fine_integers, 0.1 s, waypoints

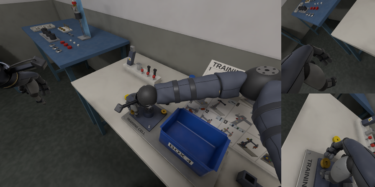R 496 53 42, 0 -1 -100, 86 52 -1, 35, tips 15 22 124, 24 72 126, 7 72 125, -10 40 66, -22 39 59. L 430 379 204, 1 0 -100, -91 -42 -1, 38, tips 15 -20 124, 24 -73 125, 6 -73 125, -10 -40 66, -22 -39 60. Base. Head 2 44. Camera 132 2 524, 72 3 -70, 4 -100 0
49581,5269,4241,15404,27302,-194,3516,1461,2171,12449,2351,7212,12570,655,7162,12540,-969,4035,6585,-2154,3881,5907,43000,37862,20363,-26461,16875,-68,3788,1531,-2018,12397,2392,-7308,12542,619,-7304,12487,-987,-4005,6574,-2153,-3880,5999,0,0,0,365,7734

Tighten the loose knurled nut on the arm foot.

49673,5261,4267,8510,30261,-118,3565,1445,2165,12449,2365,7257,12570,654,7168,12537,-976,4067,6513,-2125,3899,5866,43026,37906,20294,-26446,16922,-48,3819,1517,-2029,12397,2384,-7244,12544,621,-7390,12495,-988,-4005,6584,-2110,-3877,5946,-1,0,0,365,7734
